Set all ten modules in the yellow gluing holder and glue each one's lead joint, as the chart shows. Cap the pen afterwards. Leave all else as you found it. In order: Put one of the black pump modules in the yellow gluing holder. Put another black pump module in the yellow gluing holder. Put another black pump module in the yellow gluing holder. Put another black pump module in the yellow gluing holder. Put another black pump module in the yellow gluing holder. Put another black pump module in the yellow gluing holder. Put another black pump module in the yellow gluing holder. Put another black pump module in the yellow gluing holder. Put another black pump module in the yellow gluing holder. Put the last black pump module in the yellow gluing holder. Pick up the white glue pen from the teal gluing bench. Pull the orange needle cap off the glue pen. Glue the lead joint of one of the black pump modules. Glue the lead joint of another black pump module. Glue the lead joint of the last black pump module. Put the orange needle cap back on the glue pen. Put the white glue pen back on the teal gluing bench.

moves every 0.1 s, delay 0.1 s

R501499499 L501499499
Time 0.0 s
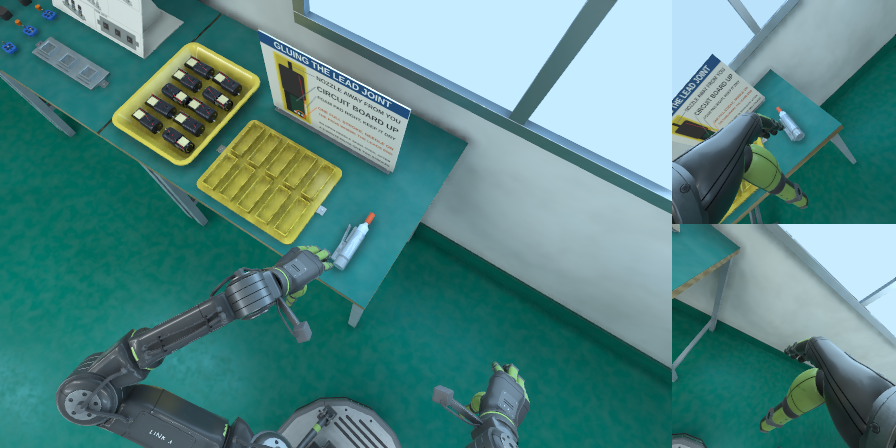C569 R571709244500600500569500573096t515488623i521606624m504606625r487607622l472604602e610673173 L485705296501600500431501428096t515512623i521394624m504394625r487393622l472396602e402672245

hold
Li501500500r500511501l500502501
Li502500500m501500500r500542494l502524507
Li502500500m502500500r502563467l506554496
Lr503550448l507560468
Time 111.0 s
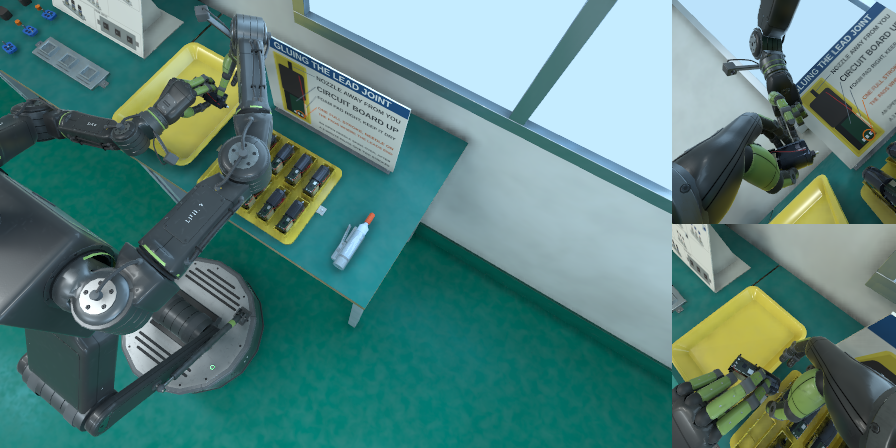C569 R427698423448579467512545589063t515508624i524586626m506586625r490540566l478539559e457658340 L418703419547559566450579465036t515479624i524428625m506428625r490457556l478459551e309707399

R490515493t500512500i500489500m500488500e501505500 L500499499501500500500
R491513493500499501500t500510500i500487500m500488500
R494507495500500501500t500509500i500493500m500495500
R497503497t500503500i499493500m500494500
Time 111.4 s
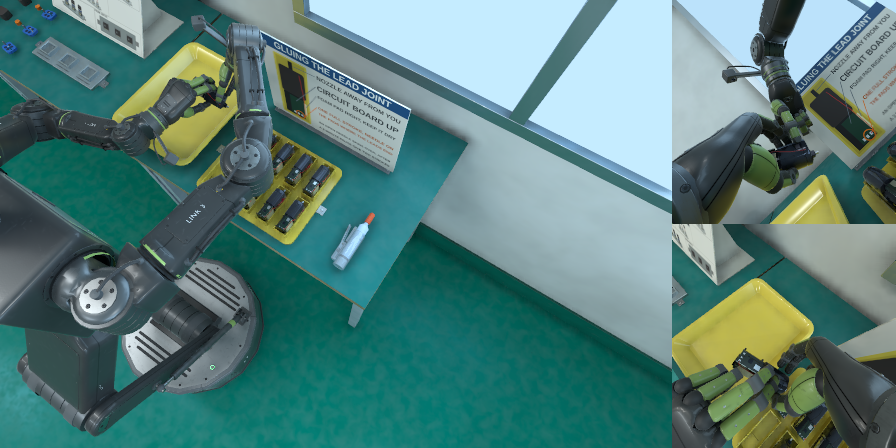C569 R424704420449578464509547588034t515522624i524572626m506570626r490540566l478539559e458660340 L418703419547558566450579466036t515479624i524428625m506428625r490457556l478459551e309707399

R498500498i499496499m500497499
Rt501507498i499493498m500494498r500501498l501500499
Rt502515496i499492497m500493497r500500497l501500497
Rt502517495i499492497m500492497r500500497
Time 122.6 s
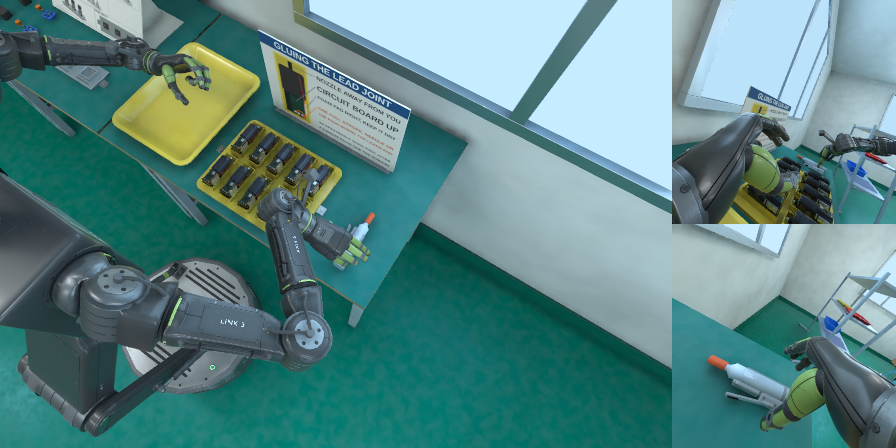C569 R505731328531595506582476447096t515489623i521605624m504606625r487595623l472587609e484682264 L410697417552525418420549465049t515485624i524421625m506422625r490460566l479461560e308668415

Rr500508499l500510495
hold
hold
hold
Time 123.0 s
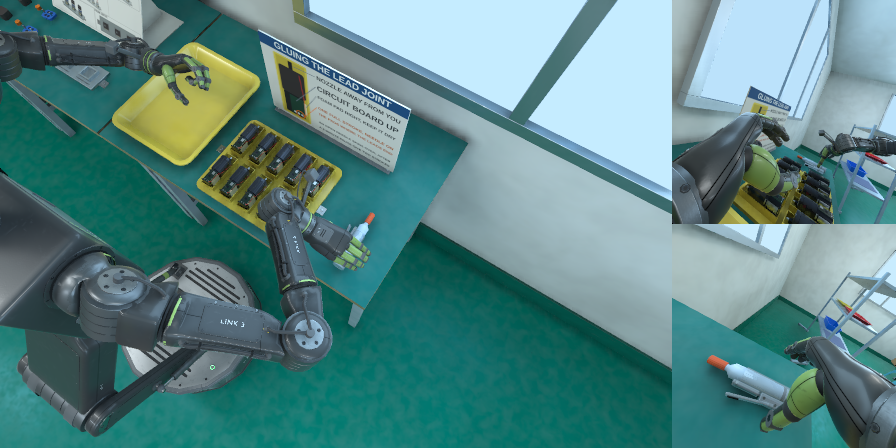C569 R505731328531595506582476447096t515488623i521606624m504606625r488607622l473601604e484682264 L410697417552525418420549465049t515485624i524421625m506422625r490460566l479461560e308668415

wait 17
R499505499t500515502i500487501m500491500r500490500l500491504
R499511499501499500500t500517502i500484501m500488500r500488500l500489505
R499514499t500515501i500487500m500489500r500489500l500488504
R499515499t500511500i500490500m500488500r500489500
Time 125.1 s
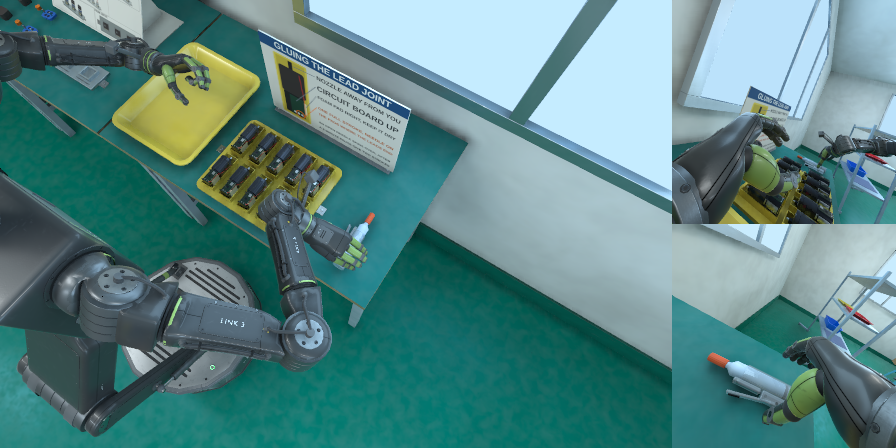C569 R505733328531595506582477447082t515500625i521594626m504598625r488598622l473592608e484683264 L410697417552525418420549465049t515485624i524421625m506422625r490460566l479461560e308668415

R499514500t500504500i500495500m500488500r500489500l500497500
R499511500t500502500i500499500m500501500l499502499
R499506499t500507500i500497500m500502500l499503498
R499503499t500502500i500498500m500497500l499503498
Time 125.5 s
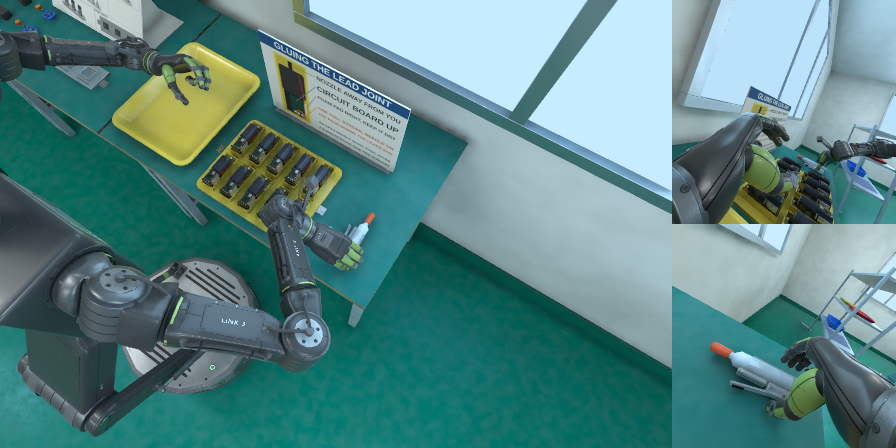C569 R505739328531595507582477448063t515508625i521585625m504587626r488585622l474583611e483685264 L410697417552525418420549465049t515485624i524421625m506422625r490460566l479461560e308668415

Rt500503500i500497500m500495500r500499500l499503498
Rt500498500i500499500l499503498
Rm500498500l499503498
Rt500497500i500501500l499503498
Rt500504500i500494500m500494500r500494500l499503498 Lt500495500i500505500m500505500
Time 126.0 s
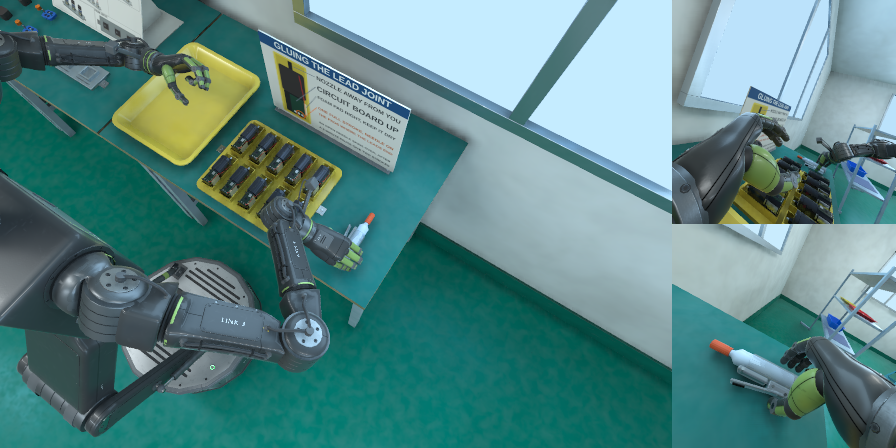C569 R505740328531595507582477448056t515512625i521583625m504584626r488584622l473582611e483685264 L410697417552525418420549465049t515485624i524421625m506422625r490460566l479461560e308668415

Rt500510500i500488500m500488500r500488500l499497498
Rt500511500i500488500m500488500r500488500 Lt500495500i500505500m500505500
Rt500511500i500488500m500487500r500488500l499496498 Lt500496500i500505500m500505500
Rt500505499i500498499m500500499r500499499l500493499 Lt500496500i500504500
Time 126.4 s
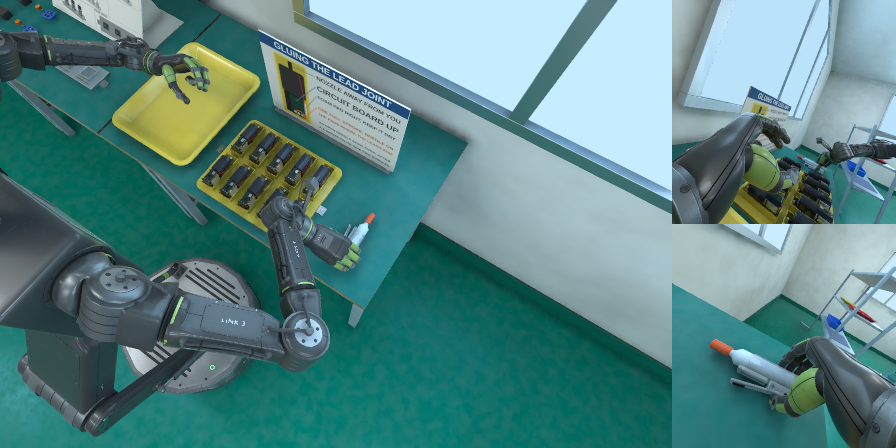C569 R505740328531595507582477448042t515517625i521574626m504574626r488574622l473579609e483686264 L410697417552525418420549465038t515480624i524427625m506427625r490460566l479461560e308668415

Rt501516496i500495498m500499498r500497499 Lt500499500i499500500m500501500
R499500500t502527493i499491497m500497497r500496499 Lt500494499i499503500m500503499l500500499
Rt502527493i499488497m500494498r500497499 Lt500498500i500501500m500501500l500501500
Rt501526493i500485497m500492498r500496499l500498500 Lt500492499i500504499m500504499r500500499l500500499
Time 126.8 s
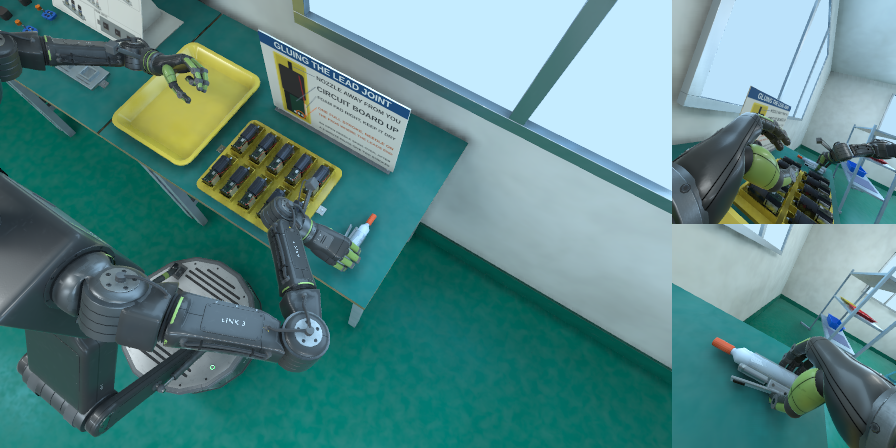C569 R505741328531595507582477448040t516519624i521574625m504575625r487574622l473572609e483686264 L410697417552525418420549465030t515475624i523430625m506431625r490460566l479461559e308668415

R499497499r501496499 Lt500501500i501500500m500499500r500500501l500500501
R499493500 L500499498r500500501
R498481501t500526493 L502499497m500498501
R496471502501498502500 L504500495i500499500l501500500
